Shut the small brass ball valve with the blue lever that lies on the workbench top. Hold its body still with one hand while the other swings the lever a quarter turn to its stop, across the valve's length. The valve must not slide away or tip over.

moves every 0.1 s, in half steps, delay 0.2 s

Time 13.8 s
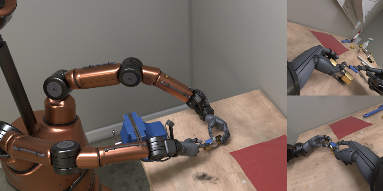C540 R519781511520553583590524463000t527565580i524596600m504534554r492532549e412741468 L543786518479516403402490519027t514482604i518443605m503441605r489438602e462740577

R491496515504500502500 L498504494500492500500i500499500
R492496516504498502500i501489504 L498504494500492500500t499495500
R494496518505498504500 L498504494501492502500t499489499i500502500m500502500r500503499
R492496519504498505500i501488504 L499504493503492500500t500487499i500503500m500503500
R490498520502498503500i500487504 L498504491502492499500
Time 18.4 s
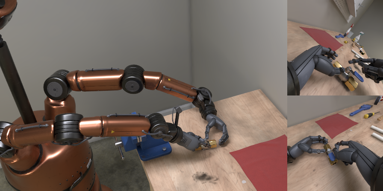C540 R522780512531570565572527436000t527565580i524592602m504534554r492532549e415726486 L539786518461517409408490538042t512488605i518434605m503433606r489433602e463751577

L496500495t500504500i500496500m500496500r500497500
L496500498500502500500t500505500i500495500m500495500r500495500
L495498496t500504500m500496500
L494498495500502500500t500505500i500495500m500495500r500495500
L491498492
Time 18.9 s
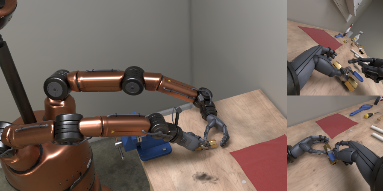C540 R522780512531570565572527436000t527565580i524592602m504534554r492532549e415726486 L539786517460517410409490539054t512494605i518427606m503427606r489427602e463752576

L488500491500502500500t500505500i500495500m500495500r500495500
L487500493
L487500493500502500500t500506500i500495500m500495500r500495500
L485498491
L481500492t500505500i500496500m500495500r500495500
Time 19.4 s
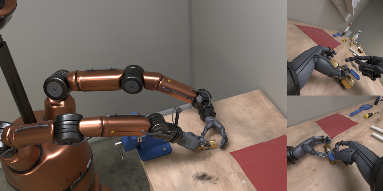C540 R522780512531570565572527436000t527565580i524592602m504534554r492532549e415726486 L536787515458516411409490540067t512500605i518421606m503421606r489420602e463748575

L481498495i500497500
L483498498
hold
hold
hold
